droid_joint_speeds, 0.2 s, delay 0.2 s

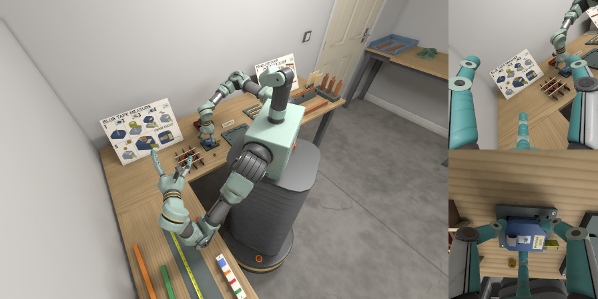R joints 90 32 -112 105 -119 82 18, 466 -145 38, 0 0 -100, -84 -55 0, 60, tips 0 -37 146, 33 19 146, -34 19 146. L joints 21 32 58 135 -111 122 -136, 340 320 372, 66 -75 -7, -75 -66 3, 142, tips 0 82 147, 71 -41 147, -71 -41 147. Torso joints 424. Base. Camera -97 663 979, 33 -60 -73, -89 -45 -3

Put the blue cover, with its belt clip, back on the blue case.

[0.00, 0.00, 0.00, 0.00, 0.00, 0.00, 0.00, 0.48, 0.000, -0.022, 0.000, 0.022, 0.014, 0.000, -0.021, 0.014, 0.000, 0.00, 0.00, 0.00, 0.00, 0.00, 0.00, 0.00, 0.00, 0.000, 0.000, 0.000, 0.000, 0.000, 0.000, 0.000, 0.000, 0.000, 0.000, 0.000, 0.000, 0.00]
